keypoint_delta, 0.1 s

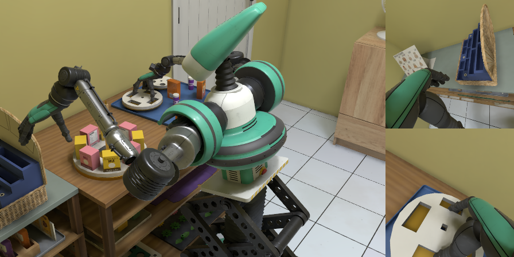R -221 954 1877, -15 96 -23, -85 0 53, 90, tips 15 -6 124, 24 99 126, 7 99 125, -10 40 66, -22 39 59. L -397 665 1039, 1 100 -1, 100 -1 -2, 96, tips 15 12 123, 21 -106 124, 4 -106 125, -13 -107 122, -28 -104 102. Base. Camera 1753, 1 52 86, 100 -2 0

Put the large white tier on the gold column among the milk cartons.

R499500500486500510518502490t501534500i499484501m499484500r500500497l501500498 L500500500 B500500500
